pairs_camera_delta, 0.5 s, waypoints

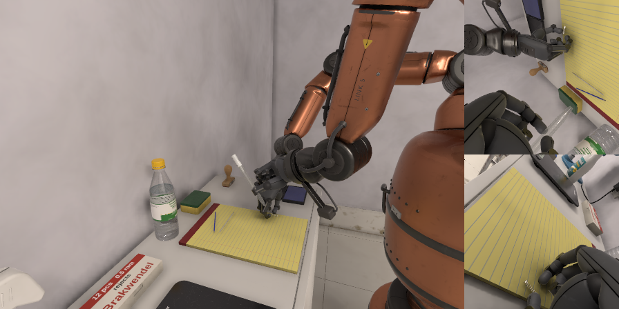R 115 182 762, 4 95 32, -67 26 -69, 7, tips 15 26 90, 15 53 91, 5 37 62, -9 34 56. L 42 77 560, -84 47 27, -19 21 -96, 0, tips 14 -29 90, 16 -46 91, 6 -36 56, -9 -35 49. Camera 425, -3 -95 -32

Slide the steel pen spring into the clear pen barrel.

R: position x=+0 y=+0 z=+0 grip=-7 thumb thumb_x=+0 thumb_y=+6 thumb_z=+0 index index_x=+1 index_y=-5 index_z=+0 middle middle_x=+0 middle_y=+0 middle_z=+0 ring ring_x=+0 ring_y=+0 ring_z=+0 | L: position x=+0 y=+0 z=+0 grip=-1 thumb thumb_x=+0 thumb_y=-2 thumb_z=-1 index index_x=+0 index_y=+2 index_z=-1 middle middle_x=+0 middle_y=+0 middle_z=+0 ring ring_x=+0 ring_y=+0 ring_z=+0
